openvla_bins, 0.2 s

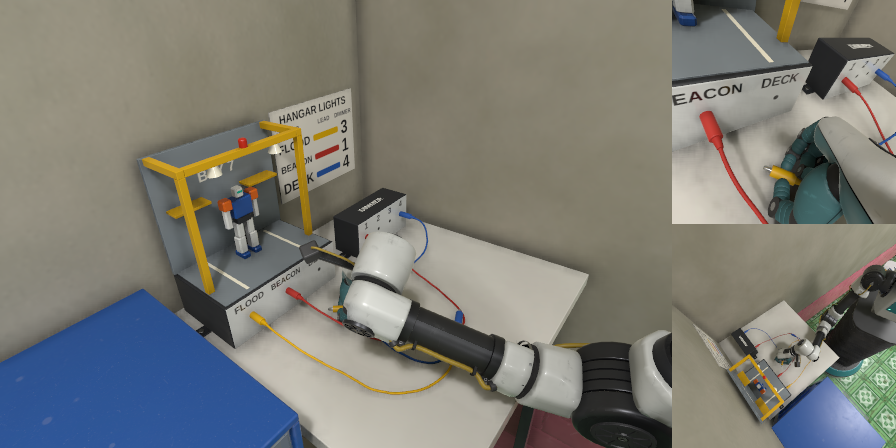R 10 160 744, -25 83 49, 8 -49 87, 2, tips 17 33 106, 19 57 108, 6 43 74, -10 40 66, -22 39 60. Base. Camera 497, -7 -87 -48

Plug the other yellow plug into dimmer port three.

128 128 129 128 131 130 0 129 133 125 129 124 124 128 128 126 128 128 127 129 128 126 128 128 128
